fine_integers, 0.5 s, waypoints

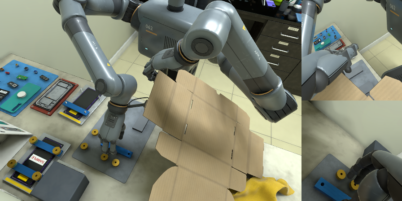R 548 96 888, -1 -1 -100, 98 20 -1, 42, tips 16 18 123, 26 76 125, 6 76 125, -13 40 66. L 358 173 1116, -23 11 -97, -12 98 14, 0, tips 67 -95 79, 27 -81 105, 6 -85 111, -16 -79 106. Camera 755 349 1516, -55 -33 -77, -57 82 5
54805,9610,88773,-19813,-24321,196,4172,1631,1796,12346,2621,7624,12474,560,7611,12472,-1310,4014,6634,35836,17284,111621,1941,-29078,-1798,0,6714,-9476,7945,2725,-8112,10484,560,-8471,11119,-1577,-7888,10552

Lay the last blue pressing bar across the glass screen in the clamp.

54854,9509,88177,-19807,-24328,57,4170,1636,1771,12346,2584,7582,12471,560,7557,12467,-1314,4014,6644,35842,17076,111657,1948,-29076,-1805,0,6663,-9510,7934,2768,-8067,10520,560,-8486,11123,-1577,-7900,10520
